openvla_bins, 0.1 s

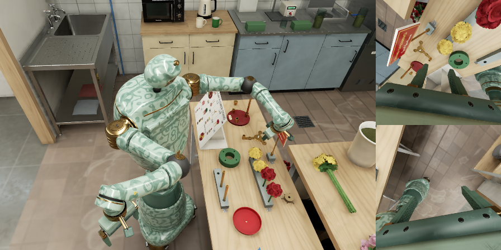R -225 358 882, -2 71 70, -64 53 -56, 110. L 440 60 1409, -6 37 93, -82 51 -26, 50. Base. Camera 2118, 2 -72 -70

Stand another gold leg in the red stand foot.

128 128 128 128 128 128 255 111 135 123 122 126 123 115 128 128 128
